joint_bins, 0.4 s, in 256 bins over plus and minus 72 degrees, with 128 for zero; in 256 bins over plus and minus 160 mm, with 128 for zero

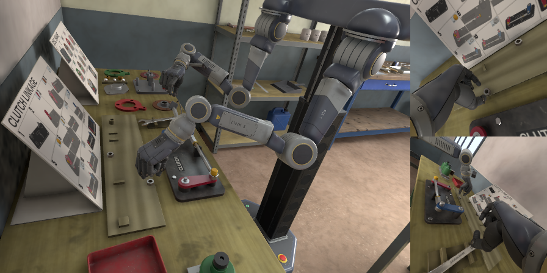R joints -10 21 50 98 52 -105 -74, 470 -204 129, 28 38 -88, 52 71 47, 16, tips 17 25 106, 17 69 108, 7 43 74, -10 40 66, -21 39 60. L joints 14 36 -38 74 4 -69 29, 614 139 42, 0 0 -100, -100 -9 0, 14, tips 15 -26 124, 16 -68 125, 6 -43 74, -10 -40 66, -21 -39 59. Torso joints 659. Base. Camera 741 694 527, -38 -77 -51, -92 36 15

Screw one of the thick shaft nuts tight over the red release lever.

128 128 128 128 128 128 128 44 128 128 128 128 128 128 128 128 128 128 128 128 128 128 128 129 127 127 127 131 132 121 38 128 128 128 128 128 128 128 128 128 128 128 128 128 128 128 128 128 128 128
